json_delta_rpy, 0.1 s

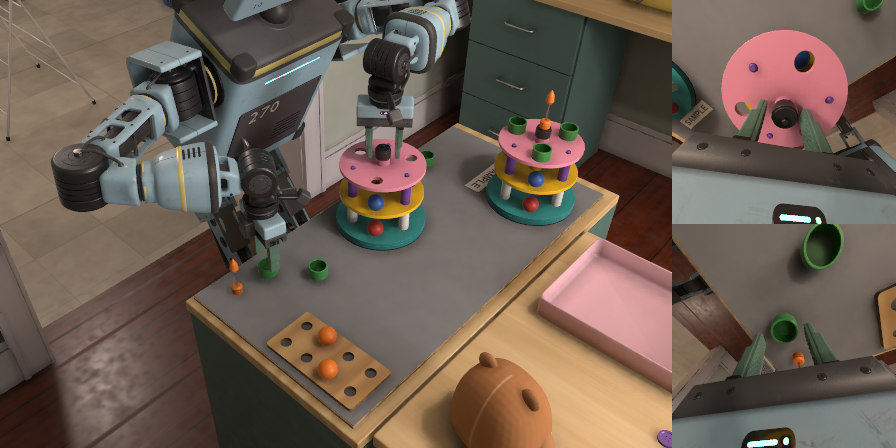R 403 -315 61, 0 0 -100, 97 -26 0, 54. L 460 -25 199, 0 0 -100, -77 -63 0, 46. Base. Camera 1229 -957 1022, -53 55 -65, 72 69 -1

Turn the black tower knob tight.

{"left": {"rotation": {"roll": 0.1, "pitch": -0.1, "yaw": 12.0}}}
